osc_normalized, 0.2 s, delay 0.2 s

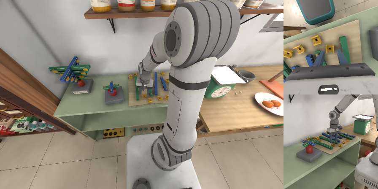R 449 73 57, 1 0 -100, 22 98 1, 42. Base. Camera -1 142 610, 62 -7 -78, -11 -99 0

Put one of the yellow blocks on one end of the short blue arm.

[0.009, -0.033, -0.070, 0.000, 0.000, 0.000, 0.24, 0.000, 0.000, 0.000]
